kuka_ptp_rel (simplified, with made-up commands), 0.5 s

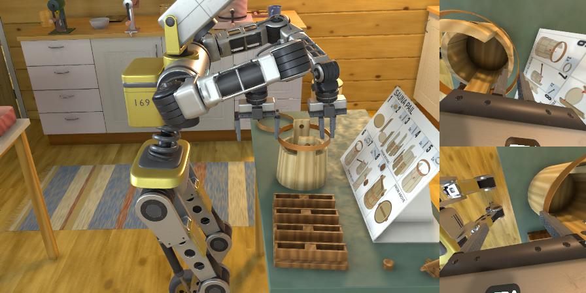R joints 112 4 -108 121 -80 67 20, 263 28 958, 4 0 -100, 100 2 3, 109. L joints 103 15 -109 86 -81 73 159, 483 31 960, 9 -1 -100, 100 2 9, 20. Torso joints 423. Base. Camera 230 -1203 1581, -7 88 -47, 100 5 -4

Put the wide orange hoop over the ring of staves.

R: PTP_REL {A1 -1.26, A2 -0.62, A3 -1.55, A4 -0.14, A5 -2.01, A6 -1.01, A7 0.82}
R: GRIP(110.0)
L: PTP_REL {A1 -0.85, A2 0.12, A3 -0.87, A4 1.26, A5 -1.50, A6 -1.44, A7 1.66}
L: GRIP(27.2)
